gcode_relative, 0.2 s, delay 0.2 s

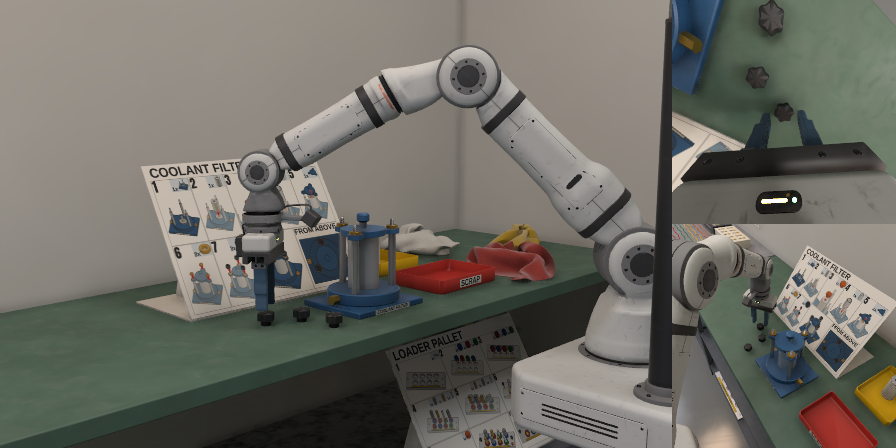R 521 404 44, -1 0 -100, -62 79 1, 38. Camera -603 1277 401, 72 -67 -16, -68 -73 -1

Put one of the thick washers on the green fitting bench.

G91 G1 X-2.4 Y-11.3 Z48.8 A-0.2 B0.1 C-16.9 S35.1
